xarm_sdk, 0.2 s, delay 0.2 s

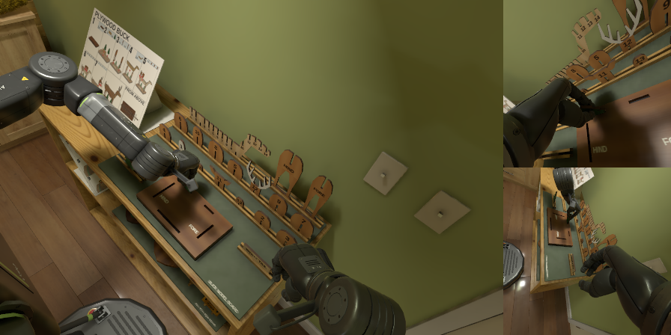R 377 -350 1156, 0 1 -100, 57 82 1, 14, tips 15 32 125, 24 61 126, 6 61 125, -10 40 66, -21 39 59. L 489 66 949, 4 7 -100, -98 -20 -5, 2, tips 15 -36 125, 23 -52 126, 6 -55 125, -10 -42 58, -22 -41 53. Base. Camera 145 -382 1703, 54 36 -76, 68 -72 14
right.set_servo_cartesian([377.0, -349.5, 1156.1, 179.7, -0.3, 145.1])
right.set_gripper_position(125)
right.move_thumb(15.1, 32.2, 124.6)
right.move_index(23.7, 61.3, 125.5)
right.move_middle(6.1, 61.4, 125.1)
right.move_ring(-9.8, 40.1, 65.7)
right.move_little(-20.9, 39.4, 59.2)
left.set_servo_cartesian([488.7, 65.9, 949.2, -177.1, 3.6, -78.4])
left.set_gripper_position(20)
left.move_thumb(15.1, -36.3, 124.8)
left.move_index(23.1, -51.8, 126.0)
left.move_middle(6.4, -55.4, 125.4)
left.move_ring(-10.4, -42.3, 57.6)
left.move_little(-21.7, -41.3, 52.6)
base.move(0.0, 0.0, 0.0)

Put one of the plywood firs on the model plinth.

right.set_servo_cartesian([377.1, -349.9, 1155.6, 179.7, -0.3, 145.1])
right.set_gripper_position(121)
right.move_thumb(15.2, 32.3, 124.6)
right.move_index(23.8, 61.4, 125.2)
right.move_middle(6.8, 61.4, 125.5)
right.move_ring(-9.8, 40.2, 65.9)
right.move_little(-21.4, 39.5, 59.4)
left.set_servo_cartesian([493.3, 64.3, 946.8, -182.7, 1.7, -78.7])
left.set_gripper_position(0)
left.move_thumb(17.3, -45.9, 121.9)
left.move_index(22.9, -51.2, 124.9)
left.move_middle(5.7, -52.3, 124.3)
left.move_ring(-10.6, -42.5, 57.5)
left.move_little(-21.1, -40.5, 53.2)
base.move(-0.1, -0.1, 0.0)
